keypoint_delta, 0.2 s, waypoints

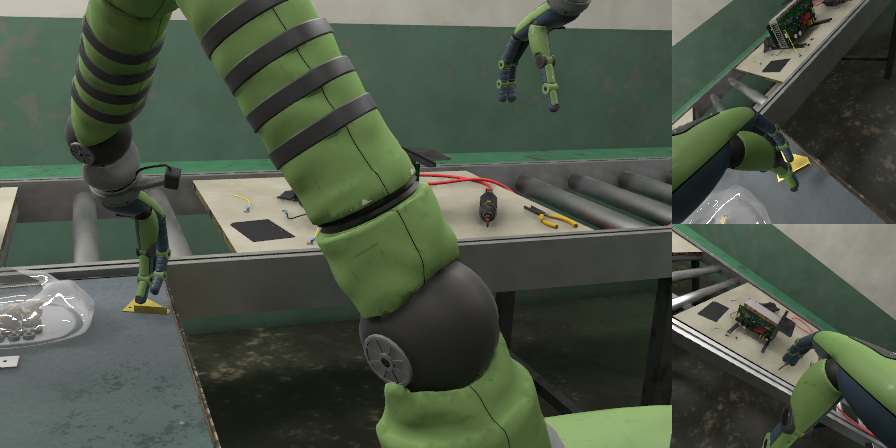R 305 142 1267, 0 100 0, -30 0 96, 118, tips 15 -28 141, 23 110 144, 6 110 144. L -253 395 1060, 0 100 -5, -11 -5 -99, 20, tips 15 -24 147, 23 -59 143, 6 -59 143. Camera 1184, 1 27 96, 100 -3 0

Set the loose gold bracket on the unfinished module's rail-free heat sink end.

R500499499500500500500499500 L501499500499500496500501505t500502500i500499500m500500500
